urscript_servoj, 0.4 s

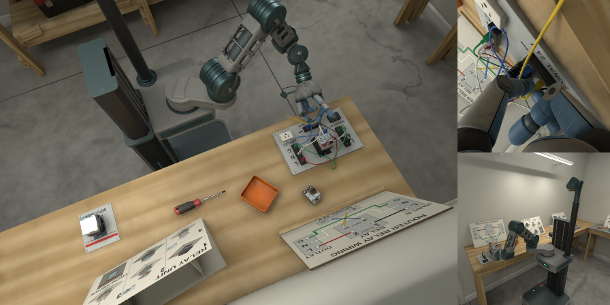R joints 33 -47 42 120 65 25 -15, 497 -305 906, -7 -87 -49, 99 -1 -13, 0, tips 0 -10 158, -24 0 99, 0 9 154, -127 0 135. Torso joints 573. Base. Camera 46 -737 1996, 8 38 -92, 93 -37 -7
servoj([0.5712, -0.8198, 0.7355, 2.1027, 1.1363, 0.4292, -0.2655])
rq_move(254)
set_thumb([0.000, -0.010, 0.158])
set_index([-0.024, 0.000, 0.099])
set_middle([0.000, 0.009, 0.154])
set_ring([-0.127, 0.000, 0.135])
set_torso([0.573])
set_base([0.000, 0.000, 0.0000])

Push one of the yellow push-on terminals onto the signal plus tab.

servoj([0.5732, -0.8160, 0.7239, 2.1040, 1.1301, 0.4311, -0.2801])
set_thumb([0.000, -0.005, 0.156])
set_middle([0.000, -0.001, 0.149])
